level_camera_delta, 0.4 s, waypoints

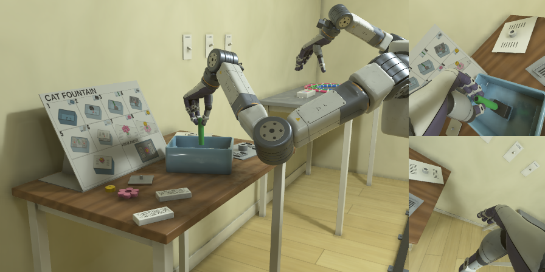R 418 135 1654, 0 100 0, -68 0 73, 96, tips 15 -12 123, 21 106 124, 4 106 125, -13 107 122, -28 104 102. L -12 277 1322, 0 100 0, 73 0 -69, 9, tips 16 -34 124, 24 -59 126, 7 -57 125, -10 -42 56, -22 -42 51. Base. Camera 434, 0 24 97, 100 0 0

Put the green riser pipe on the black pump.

R500500500t500500500 L501505500500500500491t502481493i498511496m499509496r500500500l501501501 B500500500
